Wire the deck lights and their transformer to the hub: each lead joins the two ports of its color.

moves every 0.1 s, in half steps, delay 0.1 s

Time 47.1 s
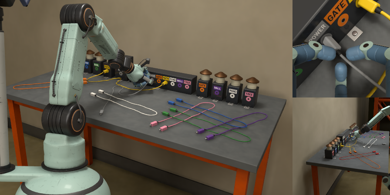C522 R504634641562561549487570429017t500483633i514508633m485508632e436542550

R493470455511522505500
R505478453515538512500
R515486454518550518500
R519490454520556518500
R522494459520560520500
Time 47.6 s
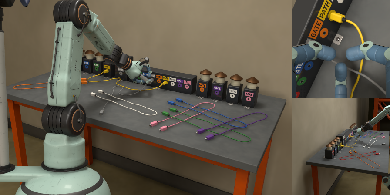C522 R506628628570562535457576450017t500483633i514508633m485508632e433539543

R524494463520560520500
R524496467520560520500
R525496471520562520500
R527498473519560522500
R527500475519560522500
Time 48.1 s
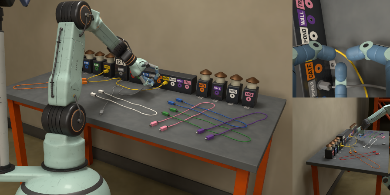C522 R512627619568572508427569498017t500483633i514508633m485508632e436540547

R527498475521560522500
R528498477521560524500
R530498477521560526500
R532500478519560526500
R532500478519558526500
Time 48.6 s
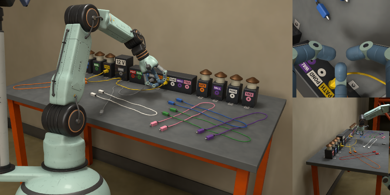C522 R519627612548587489428547552017t500483633i514508633m485508632e443544552

R532500476521556528500
R534500476521556530500
R534502476521554530500
R536502478522554532500
R538502476522554534500
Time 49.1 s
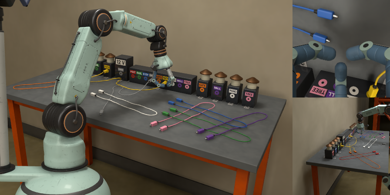C522 R527628606516598490458515589017t500483633i514508633m485508632e456549555

R540504475524552536500
R539504473524550538500
R543506473525546540500
R545510473527544539500
R545512475526538535500
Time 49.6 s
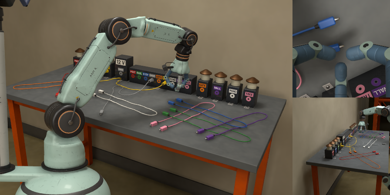C522 R537629600480597514502487599017t500483633i514508633m485508632e475556552

R544514477522532532500
R534520484515524524500
R525524487512516519500
R513516492
R504506498502502504500
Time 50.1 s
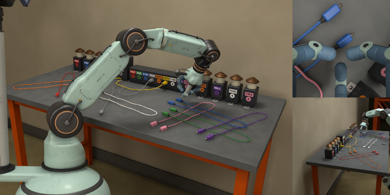C522 R545633597465588532525476594017t500483633i514508633m485508632e487564548

R500500502
hold
R500500500
R498502500
R493512507500500498500
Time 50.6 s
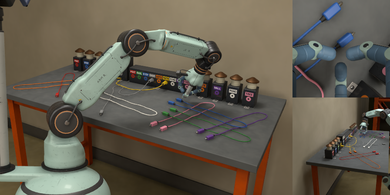C522 R545633597465588532526476594017t500483633i514508633m485508632e488564548

R489524513
R489530513
R493532509498498500500
R496530504
R498528502
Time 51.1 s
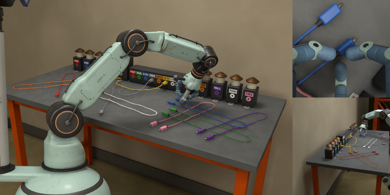C522 R543641599465588531525477594017t500483633i514508633m485508632e487565550

R498522502
R498516500
R500514500
Rt500505500i498498502m504498500
hold
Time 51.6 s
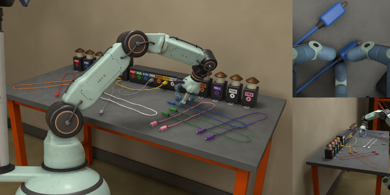C522 R543643600465588531525477594016t500484633i515509630m486508632e488566550

Rt500505500i498499502m504498500
Rt500505500m505498500
Rt500504500m504498500
Rt500500499i501501502m501500499
Rt500502497i498498499m504497496
Rt500505496i494496498m507495494
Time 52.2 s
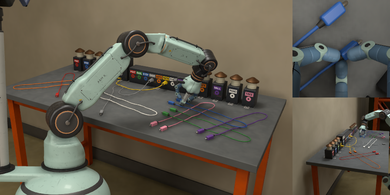C522 R543643600465588531525477594011t500489633i516509630m490507633e488566550

Rt500506496i492495497m509494493
hold
R498504500
R498498500i496498500
R498490502t500506496i498499502m508493493
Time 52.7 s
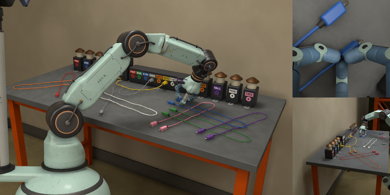C522 R543643599465588531525477594005t500491631i510506627m492506632e488566550

R500480502t500505497i499500501m506495495
R500474500t500504498i500500501m505495496
R500472500i500500501
R500470500
R500468500t500504498m506495496
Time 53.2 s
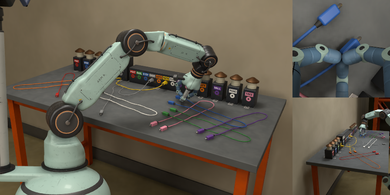C522 R543637600465589531525477594003t500491632i509505628m492506632e486564549

R502474500
hold
R500498500
hold
hold
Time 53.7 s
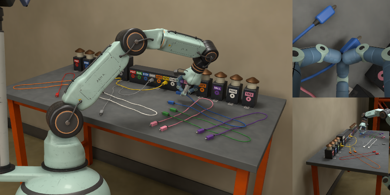C522 R543633600465589531525477594003t500492632i509505628m493507633e486564549

R488484501500508496500t500508495i495497498m509492492
R476468503497518494500t500511492i491495494m514489487
R459458509493526495500t500512491i490495493m515488486
R449464514492532497500t500511492i492495494m514488487
R440468519494538497500t500510494i494497496m512489489
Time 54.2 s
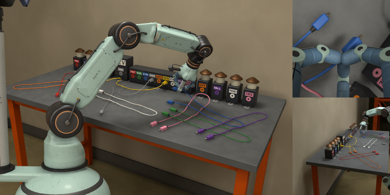C522 R537627601473591533538479590000t500493632i507504628m494507632e474554548

R434472523494544497500t500511492i491495494m514488487
R433478528496546496500t500513491i489494492m516487485
R435484529498546496500t500515489i487493490m518486482
R439490531500546498500t500514489i488493490m517486482
R440494535502546500500t500512491i490494492m515487485
